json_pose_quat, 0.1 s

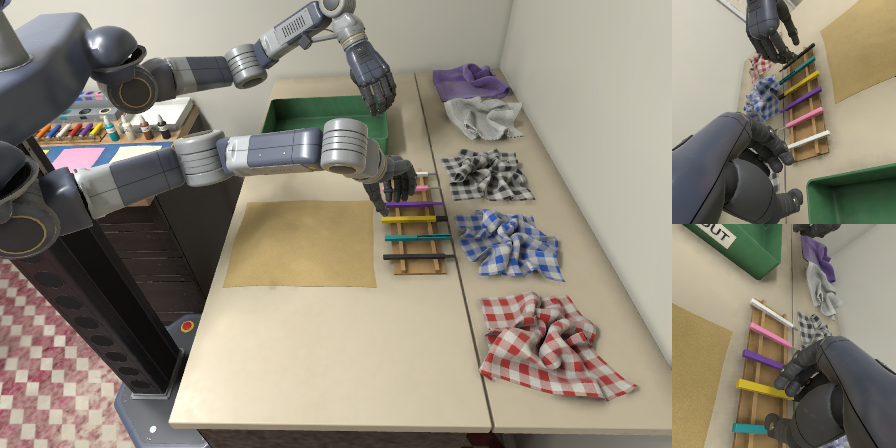R 644 -22 97, 21 -4 -98, 37 93 4, 26, tips 15 26 124, 21 67 125, 4 67 125, -12 68 122, -28 70 110. L 620 261 151, 21 4 -98, -36 93 -4, 25, tips 15 -27 124, 21 -67 125, 4 -67 125, -12 -68 122, -28 -70 110. Base. Camera 602 -637 641, -7 71 -70, 100 4 -7
{"right": {"position": [0.644, -0.022, 0.097], "rotation": [0.110, 0.188, 0.976, -0.002], "gripper": 0.026, "thumb": [0.015, 0.026, 0.124], "index": [0.021, 0.067, 0.125], "middle": [0.004, 0.067, 0.125], "ring": [-0.012, 0.068, 0.122], "little": [-0.028, 0.070, 0.110]}, "left": {"position": [0.620, 0.261, 0.151], "rotation": [0.110, -0.186, 0.976, 0.001], "gripper": 0.025, "thumb": [0.015, -0.027, 0.124], "index": [0.021, -0.067, 0.125], "middle": [0.004, -0.067, 0.125], "ring": [-0.012, -0.068, 0.122], "little": [-0.028, -0.070, 0.110]}, "base": [0.000, 0.000, 0.000]}

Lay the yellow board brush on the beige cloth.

{"right": {"position": [0.663, -0.010, 0.086], "rotation": [0.120, 0.123, 0.985, -0.001], "little": [-0.028, 0.071, 0.110]}, "left": {"position": [0.631, 0.253, 0.146], "rotation": [0.123, -0.120, 0.985, 0.001], "gripper": 0.026, "thumb": [0.015, -0.026, 0.124], "middle": [0.004, -0.068, 0.125], "little": [-0.028, -0.071, 0.110]}}
